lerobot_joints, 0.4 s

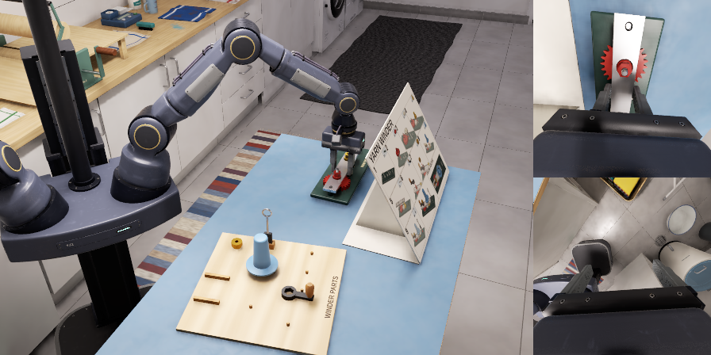R joints 14 3 -4 79 -19 91 -19, 375 -424 1169, 0 0 -100, 0 -100 0, 110. L joints 60 30 -11 75 -2 57 -117, 243 684 903, 0 0 -100, -76 -65 0, 37. Torso joints 519. Base. Camera 1341 -19 1768, -76 32 -57, 41 91 -4
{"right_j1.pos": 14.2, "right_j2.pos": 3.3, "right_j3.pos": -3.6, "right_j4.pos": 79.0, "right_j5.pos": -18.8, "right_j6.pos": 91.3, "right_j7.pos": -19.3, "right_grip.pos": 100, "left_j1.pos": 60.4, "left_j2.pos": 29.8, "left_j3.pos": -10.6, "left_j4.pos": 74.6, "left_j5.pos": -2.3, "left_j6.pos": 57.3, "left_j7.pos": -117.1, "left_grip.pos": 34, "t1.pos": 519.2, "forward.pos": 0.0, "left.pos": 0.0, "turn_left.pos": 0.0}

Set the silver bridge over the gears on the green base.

{"right_j1.pos": 14.2, "right_j2.pos": 3.3, "right_j3.pos": -3.6, "right_j4.pos": 79.0, "right_j5.pos": -18.8, "right_j6.pos": 91.3, "right_j7.pos": -19.3, "right_grip.pos": 100, "left_j1.pos": 60.4, "left_j2.pos": 29.9, "left_j3.pos": -10.6, "left_j4.pos": 74.6, "left_j5.pos": -2.3, "left_j6.pos": 57.1, "left_j7.pos": -117.2, "left_grip.pos": 46, "t1.pos": 519.2, "forward.pos": 0.0, "left.pos": 0.0, "turn_left.pos": 0.0}
